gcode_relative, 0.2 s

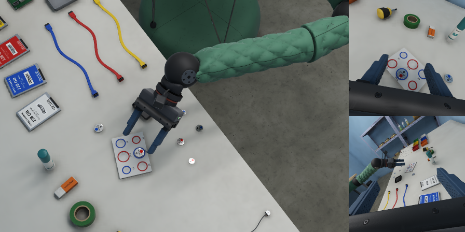R 683 -581 236, 63 76 -14, 69 -63 -36, 110. L 933 -125 76, 67 -48 -56, -58 -82 0, 69. Camera 1473 16 1422, -41 -4 -91, -6 100 -1

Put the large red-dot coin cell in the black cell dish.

T2 G91 G1 X3.7 Y-2.2 Z-24.2 A0.0 B0.0 C0.0 S40.7
